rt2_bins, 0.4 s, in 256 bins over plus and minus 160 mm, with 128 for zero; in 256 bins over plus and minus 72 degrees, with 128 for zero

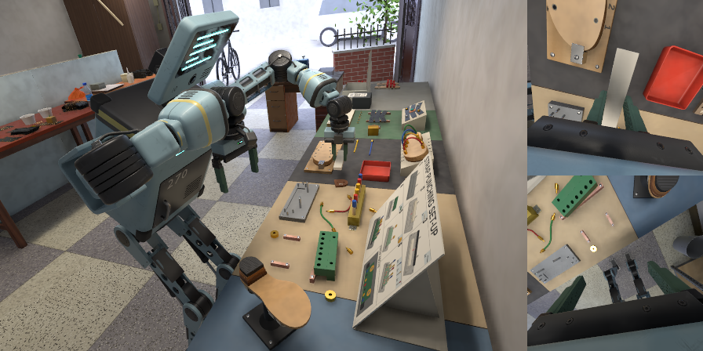R 383 -80 1045, 1 0 -100, -20 -98 0, 110. L 499 440 872, 0 1 -100, 99 16 0, 30. Base. Camera 833 -679 1443, -47 75 -47, 87 47 -12

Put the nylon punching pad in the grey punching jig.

0 128 128 128 128 128 128 0 111 58 138 128 128 127 197 128 128 128
